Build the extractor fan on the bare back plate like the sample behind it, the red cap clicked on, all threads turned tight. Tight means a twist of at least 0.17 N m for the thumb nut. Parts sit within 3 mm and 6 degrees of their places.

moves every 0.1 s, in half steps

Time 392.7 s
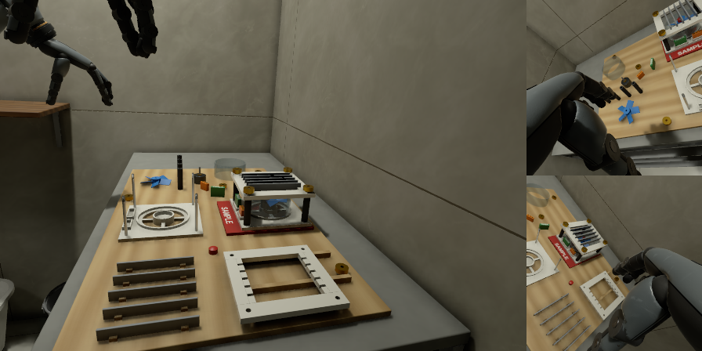C519 R451494340500600500578500563096t517487622i529606624m506607625r482607621e418493248 L394522434500600500422500438096t517513622i529394623m506393625r482393621e295516439

hold
B500500505
B500500517
B500500533
R498500505 L496500505 B500500549
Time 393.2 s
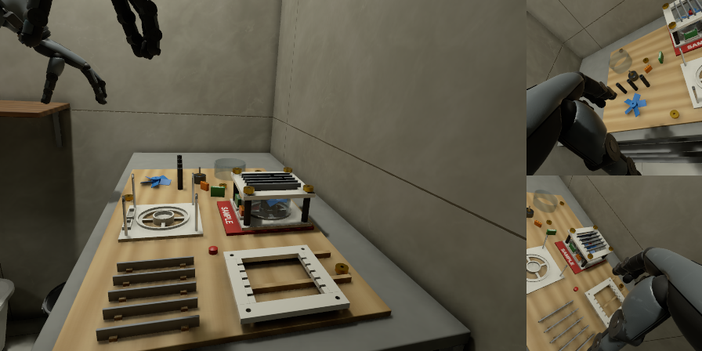C519 R450494349500600501574499568096t517487622i529606624m506607625r482607621e421493253 L386522440500600500426500433096t517513622i529394623m506393625r482393621e290516439

B500500561
R496498505 B500500567
B500500569
B500500567
B500500561
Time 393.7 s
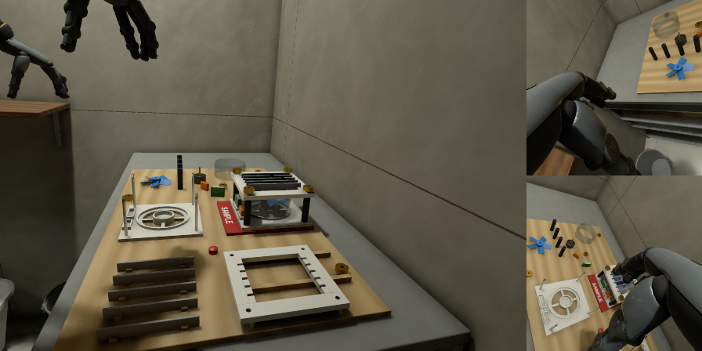C519 R435494386500600500554500584096t517487622i529606624m506607625r482607621e432493284 L351522457500600500445500416096t517513622i529394623m506393625r482393621e259516432

B500500553
B500500540
B500500524
R503500496 L504500498 B501500508
R506500495 L505498497 B510500499
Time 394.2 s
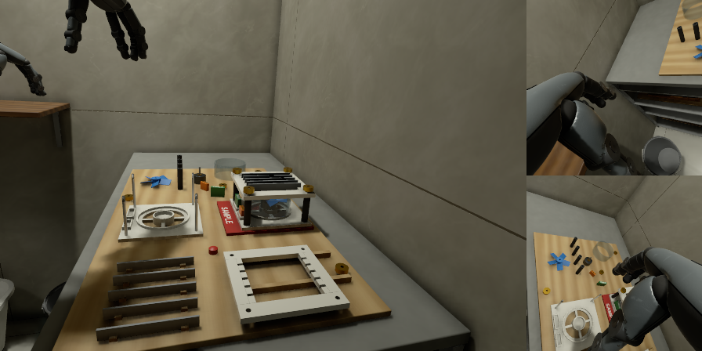C519 R427494400501600500545499589096t517487622i529606623m506607625r482607621e435493302 L335522461500600500454500411096t517513622i529394623m506393625r482393621e244516425

B524500497
L505504506 B538500498
B548500499
B553500500
B552500500
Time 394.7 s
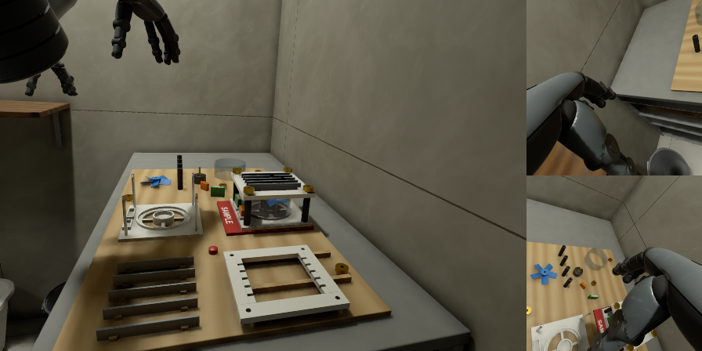C519 R439494421500600500545500589096t517487622i529606623m506607625r482607621e444493319 L348523483500600499454499411096t517513622i529394623m506393625r482393621e254516444

B545500500
R496496493 B533500499
B518500499
B505500497
B499500490
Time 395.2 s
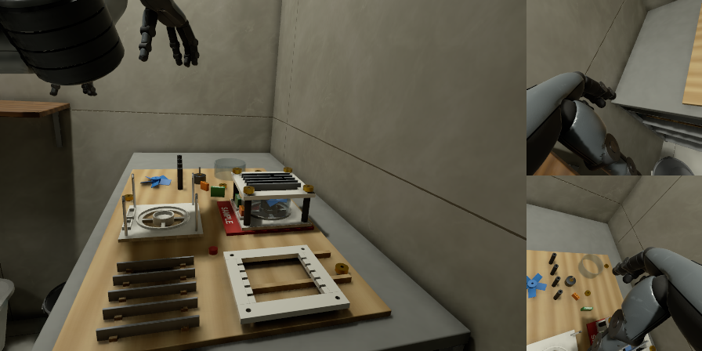C519 R445494431500600500546500589096t517487622i529606623m506607625r482607621e451493333 L354523493500600499453499412096t517513622i529394623m506393625r482393621e262516458

B499500479
R503500496 B500500466
L506504504 B500500456
L507502501 B500500447
B500500440
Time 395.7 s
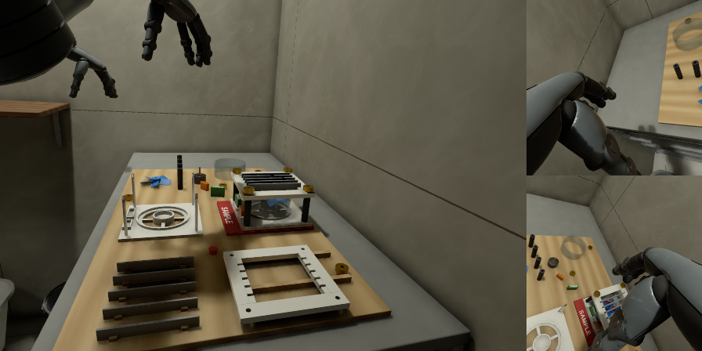C519 R456494410500600500559500581096t517487622i529606623m506607625r482607621e448493315 L377523486500600500440500420096t517513622i529394623m506393625r482393621e277516464

R497498495 B500500433
R500498496 B500500428
L502500499 B500500424
B500500421
B500500422
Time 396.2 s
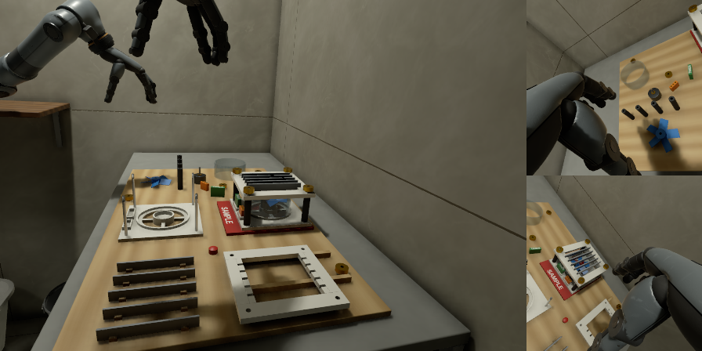C519 R469494369500600500579500561096t517487622i529606623m506607625r482607621e434493280 L414522464500600500420500440096t517513622i529394623m506393625r482393621e312516471

B500500423
B500500427
B500500431
L498500501 B500500437
B500500445
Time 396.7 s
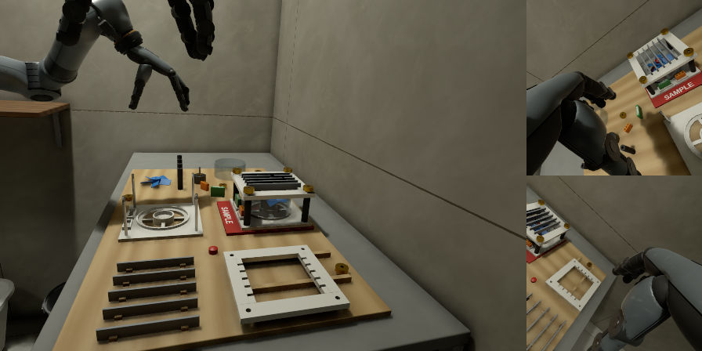C519 R470494328500600500593500538096t517487622i529606623m506607625r482607621e412493252 L442522435500600500407500463096t517513622i529394623m506393625r482393621e346516469

R498500501 B500500454
L497500504 B500500463
R499500503 B500500474
R500500504 B500500485
R501498506 L497500504
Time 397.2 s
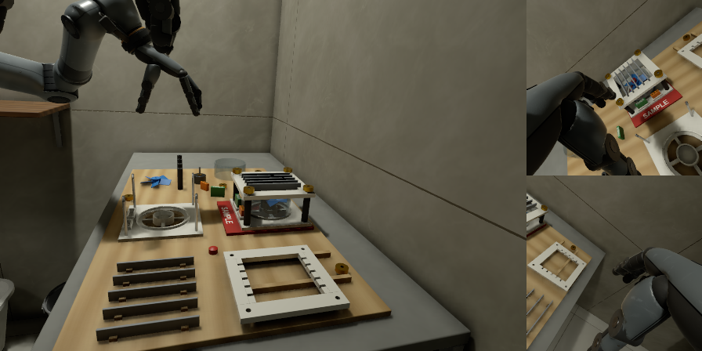C519 R467494312500600500596499528096t517487622i529606623m506607625r482607621e400493241 L450522421500600500404500473096t517513622i529394623m506393625r482393621e362516465

R500498504
L499500503
hold
hold
hold
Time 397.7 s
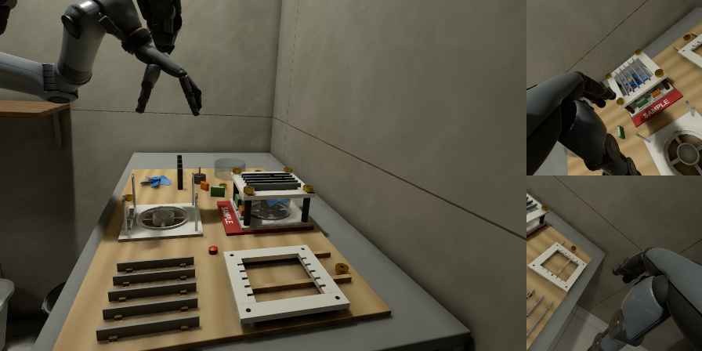C519 R467494313500600500596500528096t517487622i529606623m506607625r482607621e400493241 L450522422500600500404500473096t517513622i529394623m506393625r482393621e361516465

hold
Lr501513502
Lr504545493
Lr505561469
Lr503550451
Lr501524454
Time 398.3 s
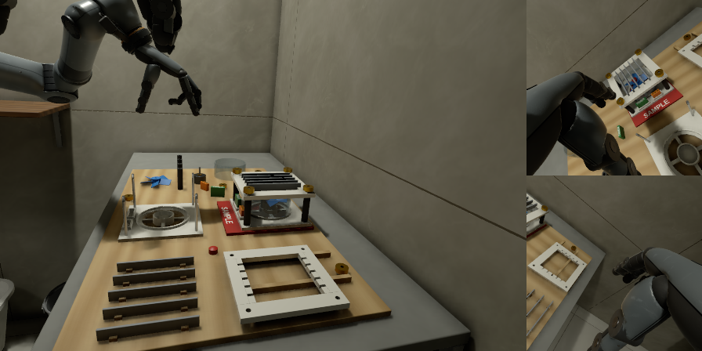C519 R467494313500600500596500528096t517487622i529606623m506607625r482607621e400493241 L450522422500600500404500473096t517513622i529394623m506393625r487454594e361516465

hold
hold
Lr500500496
Lr500500498
Rr501487501
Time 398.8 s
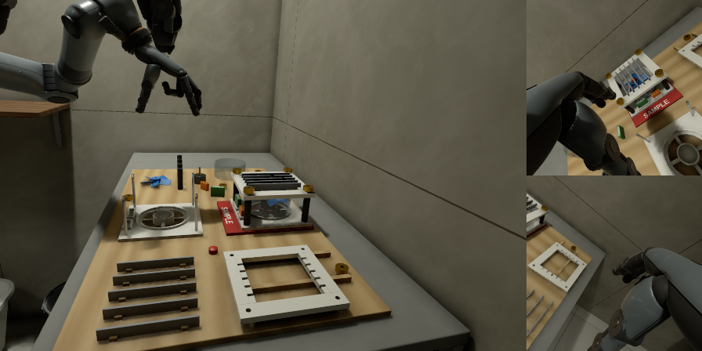C519 R467494313500600500596500528096t517487622i529606623m506607625r482607621e400493241 L450522422500600500404500473096t517513622i529394623m506393625r487460567e361516465

Rr503461495
Rr505439469
Rr504448452
Rr501473452
hold
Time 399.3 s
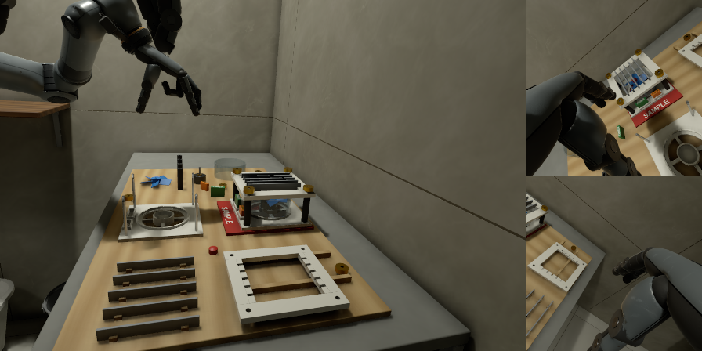C519 R467494313500600500596500528096t517487622i529606623m506607625r487540573e400493241 L450522422500600500404500473096t517513622i529394623m506393625r487460567e361516465

Rr500500490
Rt500501500i500499500m500499500r500500497 Lt500499500i500501500m500501500
R503502505t500506502i499494501m500493500 L505502511500498500500t500494502i499506501m500507500
R506504515t500512502i499489501m500488500 L516506523500496500500t500488502i499511501m500512500
R510512524500498500500t500514502i499486501m500488500 L522514529500486500500t500486502i499514501m500512500
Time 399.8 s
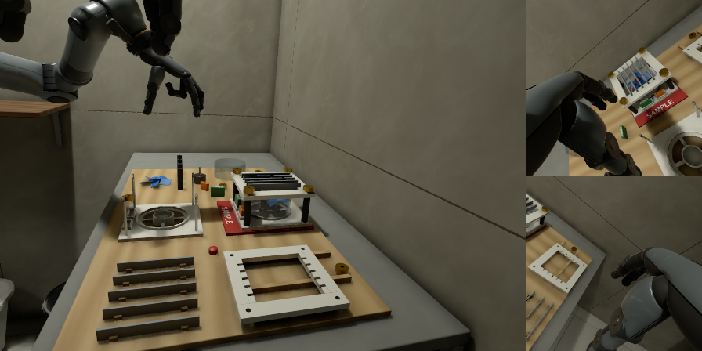C519 R468495315501600500596499528086t517495624i528597625m506598625r487540567e402493242 L452523425500600500405500470086t517505624i528403625m506402625r487460567e361516465

R515522528500494500500t500511500i499488500m500488500 L524520533501476497500t500489500i499512500m500512500
R516532532500492500500t500509499i499488500m500488500 L521524532501472497500t500491499i499512500m500512500
R516540537500488500500t500509499i499489500m500488500 L520526530502470499500t500491499i499511500m500512500
R517542538500488500500t500512500i499488500m500488500 L520526530502468499500t500488500i499512500m500512500
R516546537500488500500t500512500i499488500m500488500 L519528528501468497500t500487500i499512500m500512500
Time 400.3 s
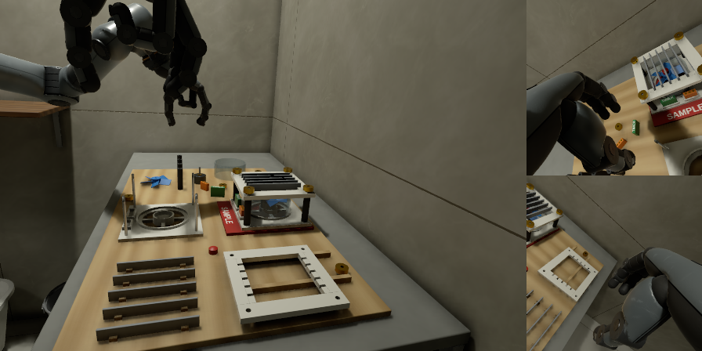C519 R472504325500600500593500537051t517512624i526579625m506580625r487540567e407499247 L458530434501600501417501445052t517489624i526421625m506420625r487460567e364517463

R516548535502488499500t500511500i499488500m500488500 L521530528501470497500t500489500i499512500m500512500
R516548535502486499500t500510500i499489500m500488500 L519532528502470499500t500490500i499512500m500512500
R515550530500486500500t500509500i499494500m500495500 L518532527502468499500t500491500i499506500m500507500
R515552528500488500500t500508500i500497500m500495500 L517532525502468499500t500491500i500505500m500505500
R514552527501488497500t500506499i500495499m500496499r500500499 L517534525502470499500t500496499i500505499m500504499
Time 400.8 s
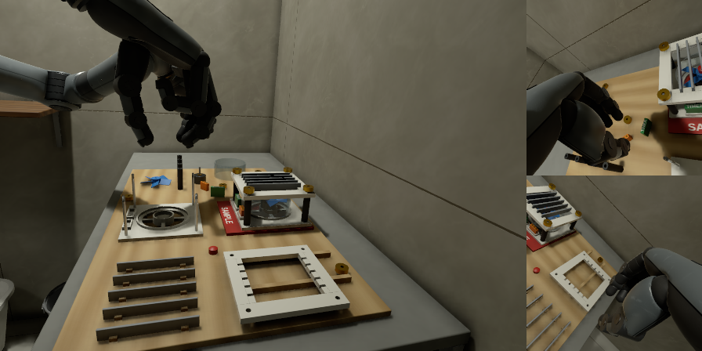C519 R477518334500600500588500548025t517526624i525567625m506568625r487540567e410506251 L463539442501600502437502422024t517474624i525434625m506433625r487460567e368520459

R512552528501488497500t500499500i500499500m500499500r500499500 L516534523501470497500t500501500i500501500m500501500
R510554524500488500500t500501500i500499500m500499500r500499500 L515536521502468499500t500498500m500502500
R509556522500486500500t501512497i500495498m500494498r500500499 L515536521502470499500t501486497i500506498m500506498r500500498
R509558518500486500500t500502500i500501500m500499500r500501500 L514538520502470499500t499500500i500499500m500501500r500500499e518504482
R506558517500488500500m500501500 L512540519502468499500t499501500i500499500r500500501
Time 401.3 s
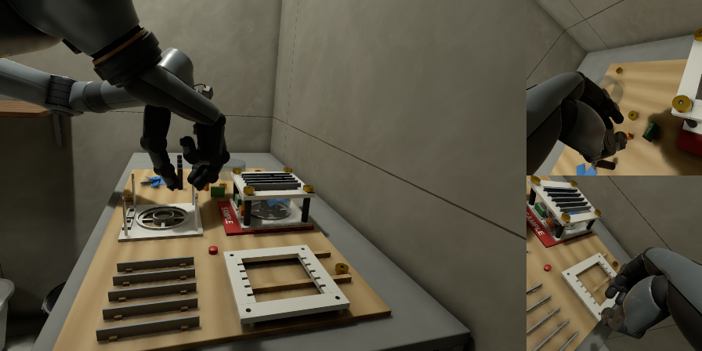C519 R480534340500600500581500559015t517532622i525563624m506563624r487540566e411513254 L468550448501600504463504407014t517468622i525438624m506438624r487460566e373522454

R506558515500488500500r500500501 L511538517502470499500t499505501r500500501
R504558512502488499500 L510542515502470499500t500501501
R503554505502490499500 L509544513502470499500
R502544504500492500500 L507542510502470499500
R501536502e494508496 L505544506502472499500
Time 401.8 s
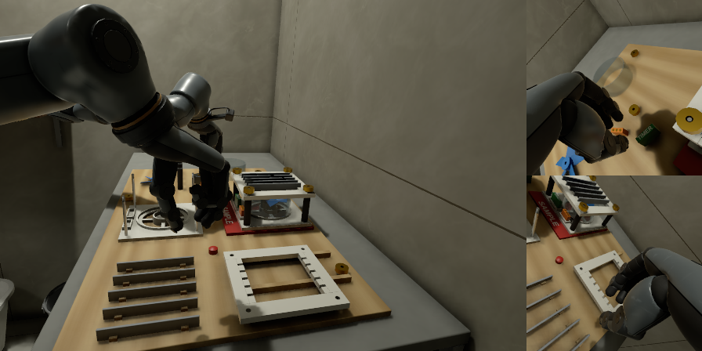C519 R481548342500600501575499566021t517528623i525566625m506566624r487540567e410519255 L470561452500600505491505401019t517471624i525435624m506436624r487460567e379525446

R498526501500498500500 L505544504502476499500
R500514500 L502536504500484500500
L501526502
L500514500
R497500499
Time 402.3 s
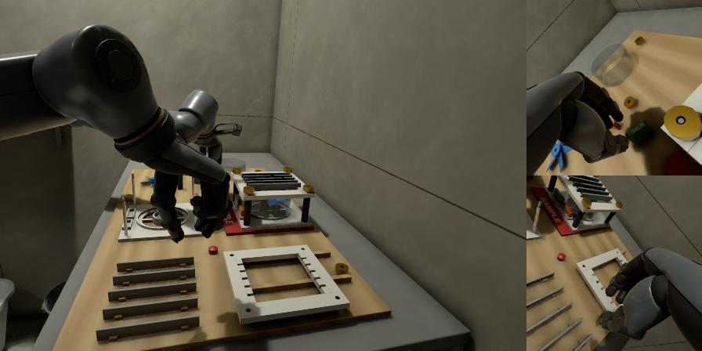C519 R481551342500600501575499567021t517528623i525566625m506566624r487540567e410520255 L471569452500600505501505400019t517471624i525435624m506436624r487460567e381527441

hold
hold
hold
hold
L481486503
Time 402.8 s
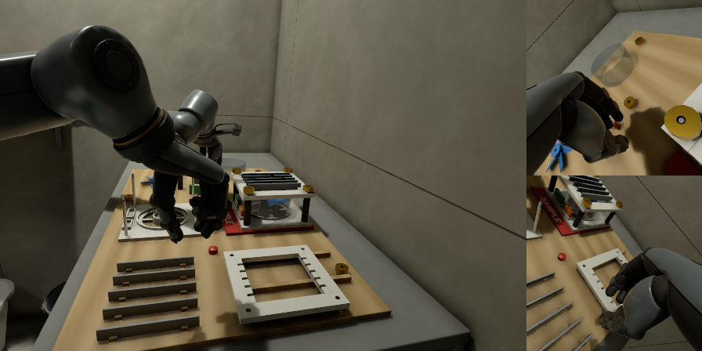C519 R481551342500600501575499566021t517528623i525566625m506566624r487540567e409520254 L470569452500600505500505400019t517471624i525435624m506436624r487460567e381527441

L460474505
R498498501 L437482505500502500500e451516550
L425498507e441522551
L446514505500502500500e456520532
L477522503
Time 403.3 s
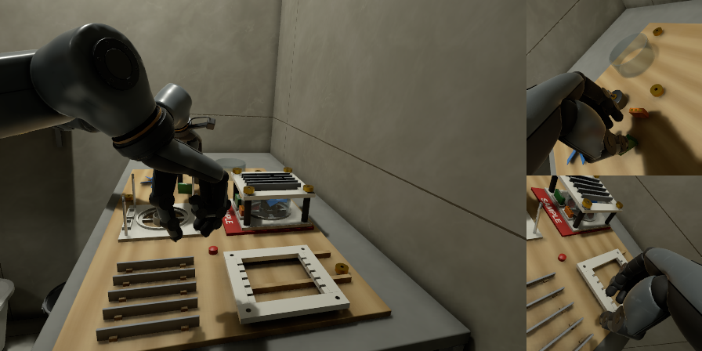C519 R480550342500600501575499567021t517528623i525566625m506566624r487540567e410520255 L456566454501600505499505400019t517471624i525435624m506436624r487460567e369532451

L494518501
hold
hold
hold
L500486504500504500500
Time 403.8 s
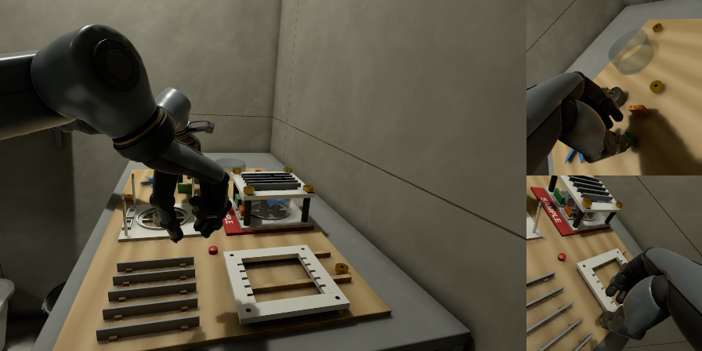C519 R480551342500600501575499566021t517528623i525566625m506566624r487540567e410520255 L455568454500600505499505400019t517471624i525435624m506436624r487460567e368533452

L499476507500512500500
L498482505500534500500
L499496503501556502500
L499500503500568500500
L499498503500568500500e440478549
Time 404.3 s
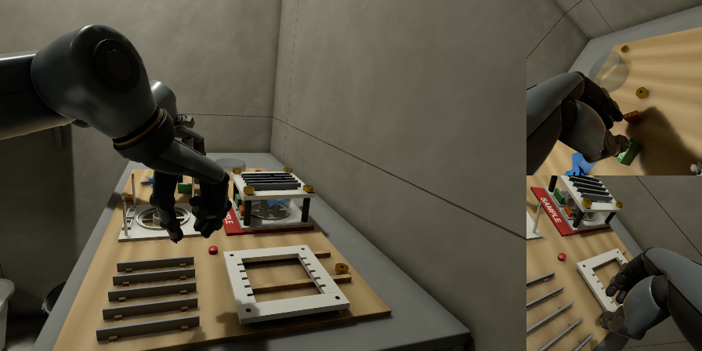C519 R481551342500600501575499567021t517528623i525566625m506566624r487540567e409520255 L455565455502600505456506411019t517471624i525435624m506436624r487460567e359530460

L499498503500568500500
L499498503500570500500
L498500501500568500500
L498500501498568501500
L499498503497568499500
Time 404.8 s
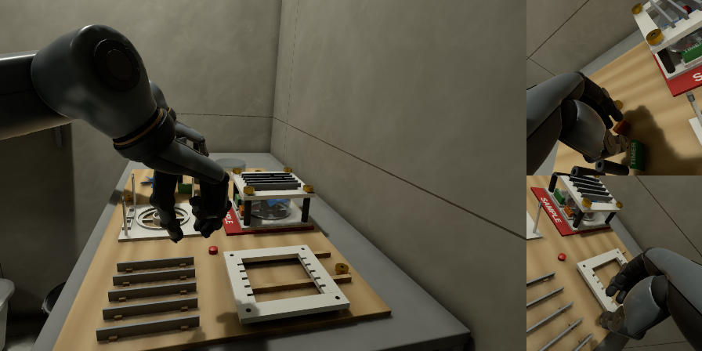C519 R481551342500600501575499567021t517528623i525566625m506566624r487540567e410520255 L455565455504600503410505456019t517471624i525435624m506436624r487460567e345524470

L502498504499568498500e468464521
L502498504500568500500
L502498504498568501500
L499500503498566501500
L500500504500568500500
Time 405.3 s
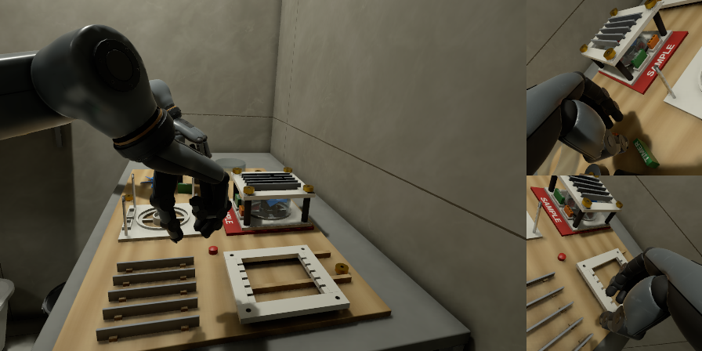C519 R481551342500600501575499566021t517528623i525566625m506566624r487540567e409520255 L455565456505600500402505519019t517471624i525435624m506436624r487460567e340515473

L500500504500568500500
L501498502498568501500
L500498500498570501500
L500500500500570500500
L500500500500570500500
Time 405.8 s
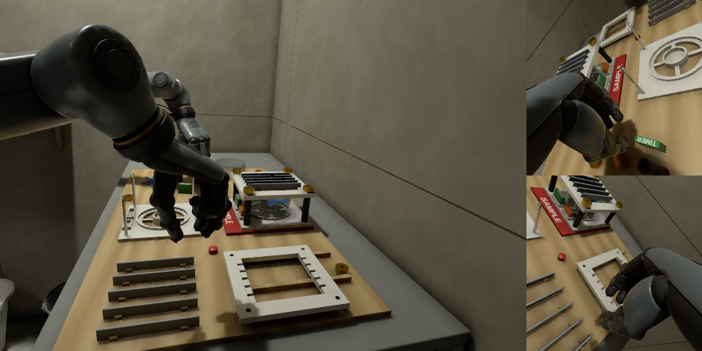C519 R481551342500600501575499566021t517528623i525566625m506566624r487540567e409520255 L455565456504600497429505570019t517471624i525435624m506436624r487460567e350515470

L502500499500570500500
L500500500500570500500
L500500500501566502500
L500500500503564501500
L500504500503556501500
